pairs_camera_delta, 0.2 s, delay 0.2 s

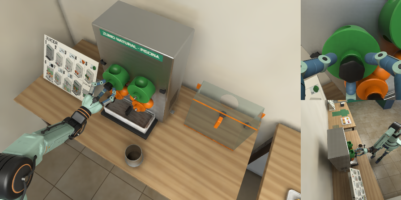R -204 -61 963, 52 -71 47, 41 69 59, 51, tips 0 -33 146, 29 17 146, -29 17 146. Base. Camera 1095, 2 -53 -84

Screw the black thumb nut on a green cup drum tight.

position x=+0 y=+0 z=+1 rotation rx=-25.4 ry=+34.8 rz=-23.1 grip=+1 thumb thumb_x=+0 thumb_y=+0 thumb_z=+0 index index_x=+0 index_y=+0 index_z=+0 middle middle_x=+0 middle_y=+0 middle_z=+0 | base forward=+0 left=+0 turn_left=+0.0
